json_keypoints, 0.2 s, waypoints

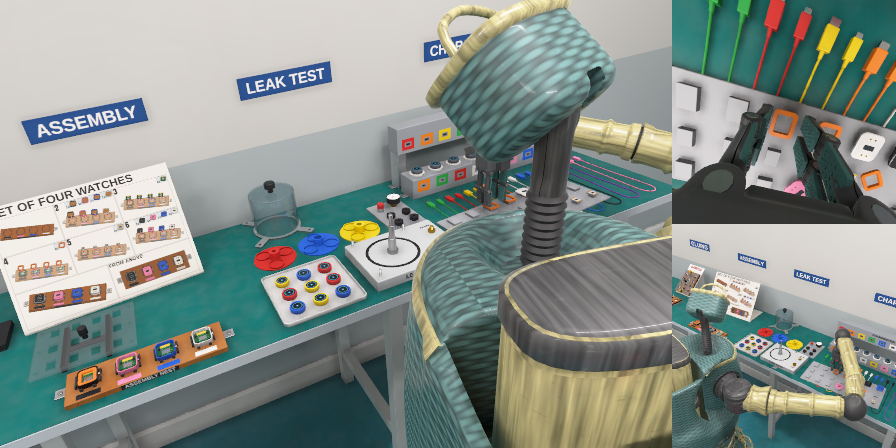R 744 -271 827, 1 -1 -100, 32 -95 1, 39. Base. Camera -400 285 1459, 87 -8 -49, -15 -98 -11
{"arm": {"points": [743.5, -269.5, 947.2, 734.6, -242.7, 826.8, 753.8, -298.8, 827.5]}, "base": [0.0, 0.0, 0.000]}

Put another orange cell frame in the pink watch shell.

{"arm": {"points": [744.1, -267.8, 946.7, 735.3, -241.0, 826.3, 754.5, -297.1, 827.1]}}
